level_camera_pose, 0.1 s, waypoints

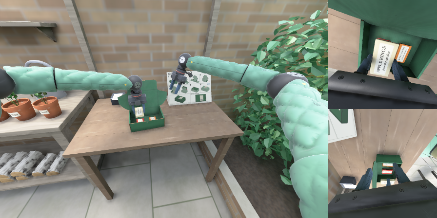R 70 363 756, -32 94 -10, 50 7 -86, 58. L -170 467 637, 0 100 0, 97 0 25, 54. Base. Head -9 34. Camera 1385, 0 57 82, 100 0 0
R517591439468594490550507414058 L457617409500600500597500525054 B500500500 E500500

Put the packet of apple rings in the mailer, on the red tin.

R515589443464593489536503407061 L457617409500600501597500526052
